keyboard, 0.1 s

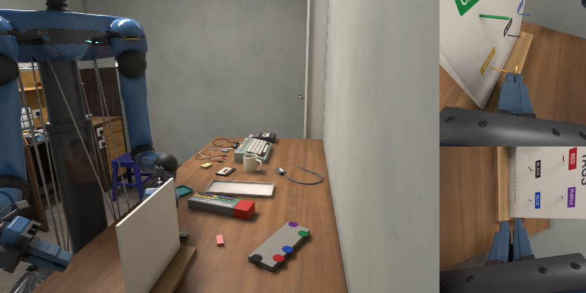R -348 382 531, 80 58 15, 58 -81 0, 9. L -194 430 722, -2 55 -84, -100 6 7, 1. Camera 521, -1 27 96, 100 5 0

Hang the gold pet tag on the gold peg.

L> d3 x1
